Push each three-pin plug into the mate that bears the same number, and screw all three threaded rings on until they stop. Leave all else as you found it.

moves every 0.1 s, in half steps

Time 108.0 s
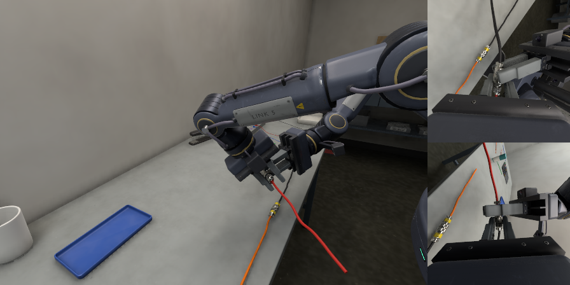C523 R529571371416532456467406494017e632516441 L536575366564577508576436511023e563505323

L472466495
L481490497
L498514499
L519532501
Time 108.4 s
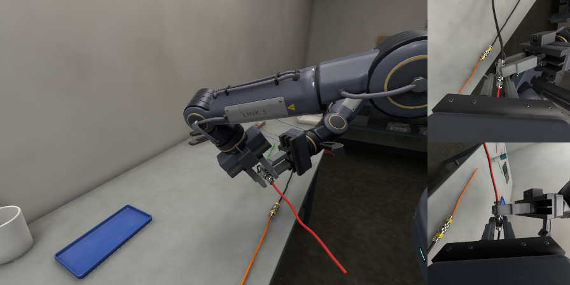C523 R529572371416533457466406494017e632516441 L532574365564576508576436511023e561508324

L533540502
L538542503
L532532504
L523510502
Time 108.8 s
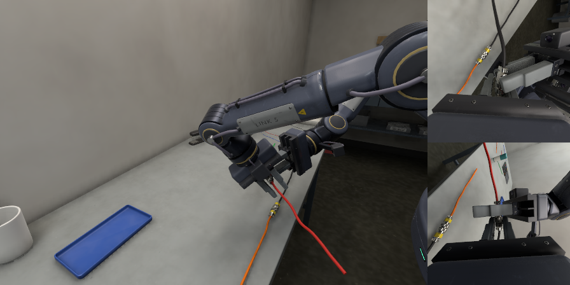C523 R529572371416533457467406494017e632516441 L539582366564577508576436511023e563505324

L506486500
L485466498
L472456495
L467454494
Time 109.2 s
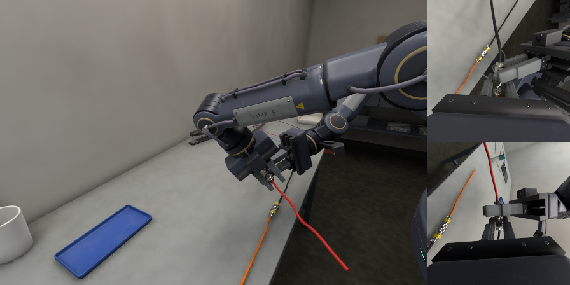C523 R529571371416532456467406495017e632517441 L536575366564577508576436511023e563505323

L472468495
L480490495
L498514499
L519530501
